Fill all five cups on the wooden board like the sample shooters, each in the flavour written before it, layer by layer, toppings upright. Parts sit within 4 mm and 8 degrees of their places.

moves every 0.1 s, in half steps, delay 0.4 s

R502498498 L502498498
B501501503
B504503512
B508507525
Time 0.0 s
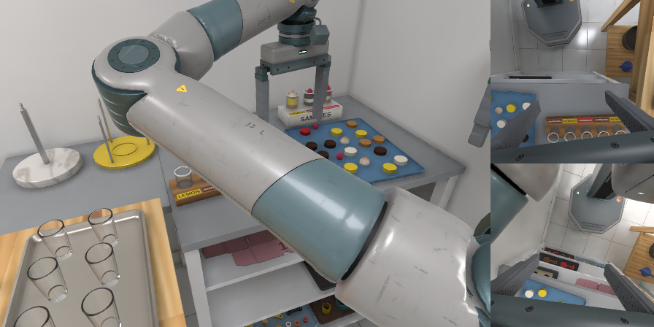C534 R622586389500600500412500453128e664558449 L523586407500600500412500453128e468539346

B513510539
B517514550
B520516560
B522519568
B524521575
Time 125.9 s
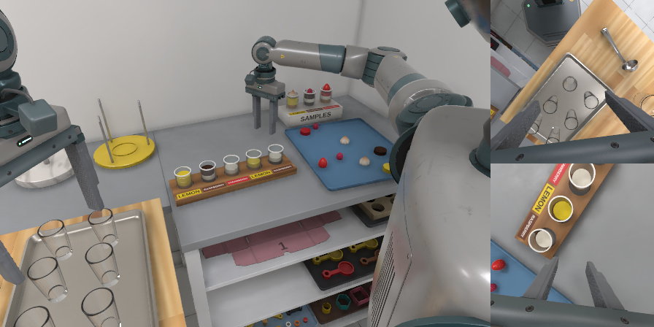C534 R516637499500600500424500565054e596576470 L434586327500600500463500407128e431539245

R608512589502468500500
R601532582502472500500
R589554574502476500500
R563574552502482500500
R537580530
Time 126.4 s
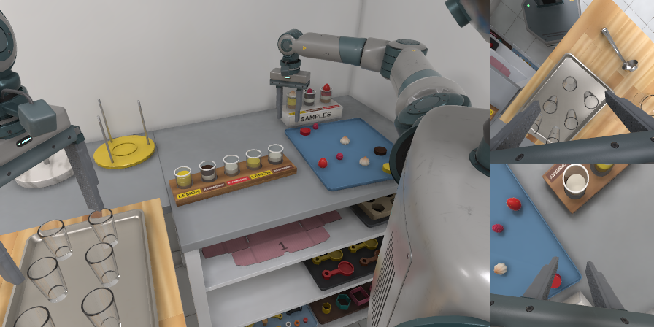C534 R538637519500600500409500542054e607572468 L434586327500600500463500407128e431540244

R516566510
R506546501
R502524498
hold
hold
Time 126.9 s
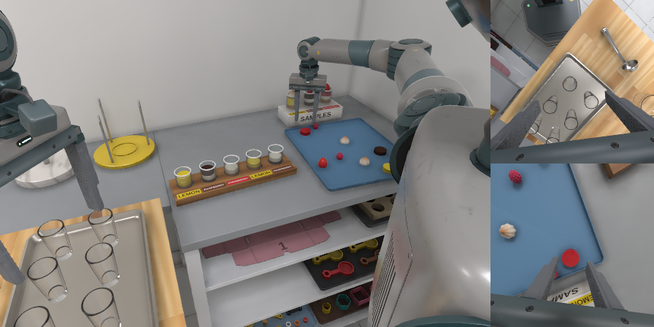C534 R554649533500600500404500527054e608572467 L434586327500600500463500407128e431540244

hold
R501496496
hold
hold
R501504496
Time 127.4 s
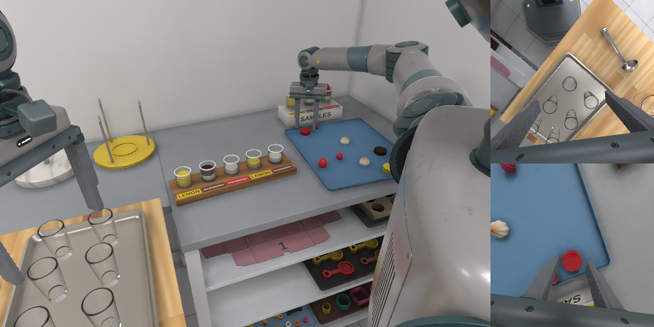C534 R555655533500600500404500527054e608573467 L434586327500600500463500407128e431540244

R501512494
R501518492
R501516494
R501510496
hold
hold
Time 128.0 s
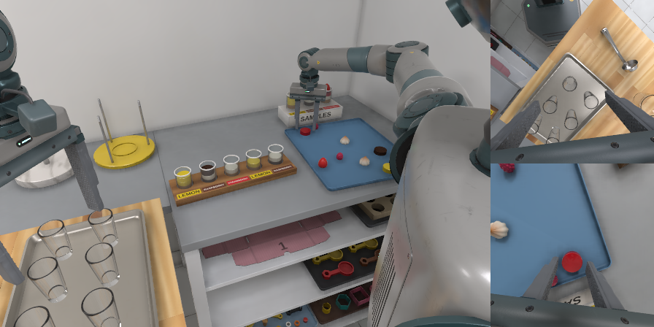C534 R555657533500600501404500527054e608573467 L434586327500600500463500407128e431540244

R501498496500500500484
hold
hold
R502496498
hold
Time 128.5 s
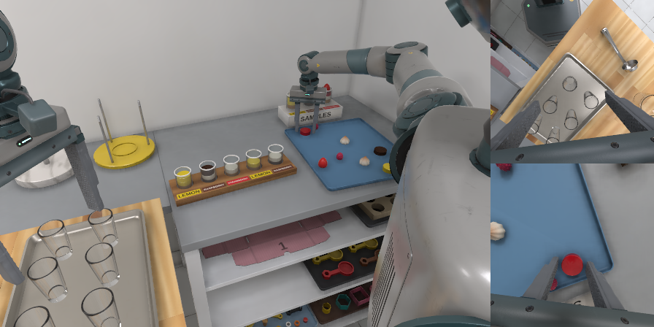C534 R555659533500600500404500527054e608574467 L434586327500600500463500407128e431540244

hold
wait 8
R500482498
R500464498
R497430496
R494404489
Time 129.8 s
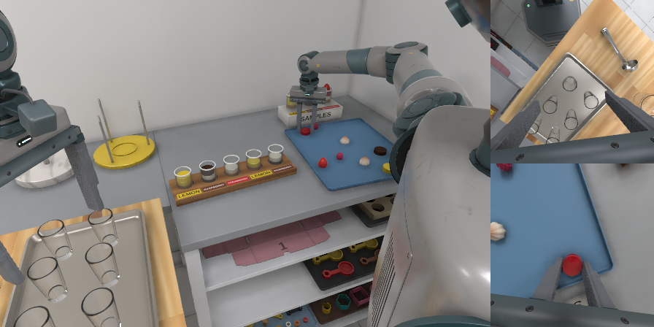C534 R555659533500600500404500527039e608574467 L434586327500600500463500407128e431540244

R475392470
R453398449
R429424427
R414450413
R405474404498500500500
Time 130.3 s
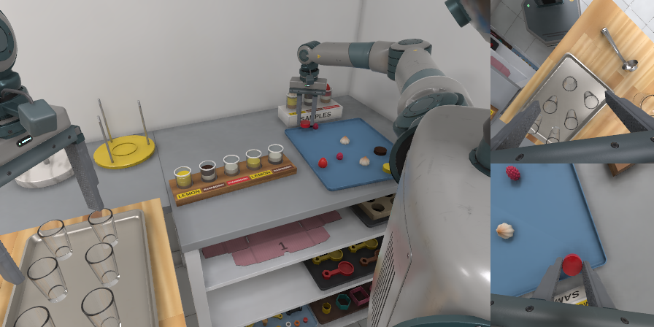C534 R554648532500600500404500527039e609572467 L434586327500600500463500407128e431540244

R403488403
R402494401
R400496401e452520514
R402498399e443520514
R400496399e435524513
